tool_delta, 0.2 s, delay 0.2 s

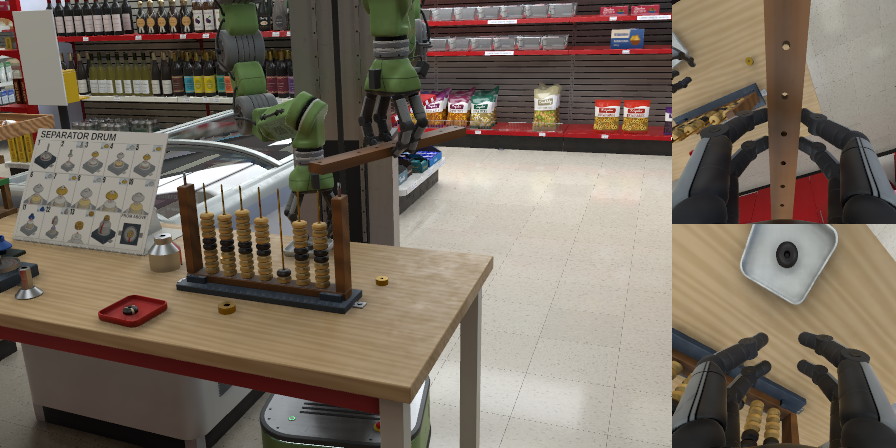R -69 488 1472, 1 100 -4, 97 0 25, 33, tips 19 -24 147, 18 24 147, -18 23 146, -18 -24 147. L 87 256 1217, 0 100 1, 68 1 -74, 27, tips 19 22 146, 18 -22 146, -18 -22 146, -18 22 146. Base. Camera 1372, -1 31 95, 100 5 0

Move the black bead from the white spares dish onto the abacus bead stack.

R510503495500499500499t500500500i500500500m500500500r500500500 L510491492499499500485t499477490i501533484m499531486r501469486 B419506440
